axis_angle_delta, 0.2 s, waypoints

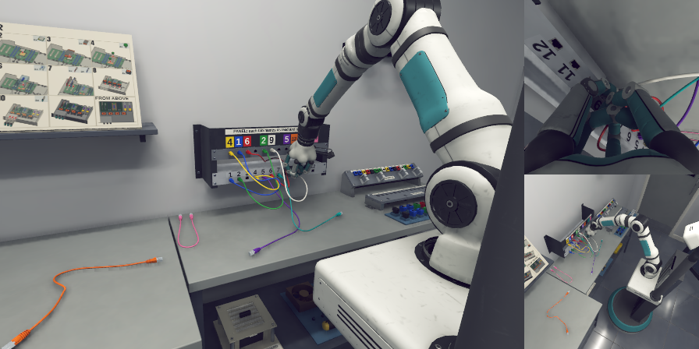R 729 -105 1023, 42 -10 -90, 2 99 -10, 7, tips 0 -2 140, -14 5 114, 7 12 140, -6 18 143, 21 7 89. Base. Camera -144 447 1308, 87 -40 -27, -41 -91 2

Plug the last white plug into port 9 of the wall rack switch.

position: 0.6 0.2 0.5; rotation: 0.10 -0.99 0.11 1.1; gripper: 0.0; thumb: 0.0 1.5 -1.1; index: -0.4 0.2 -0.8; middle: -0.5 -1.3 -0.9; ring: 0.2 -1.5 -0.9; little: -0.1 -0.1 0.4
base: 0.0 0.0 0.0
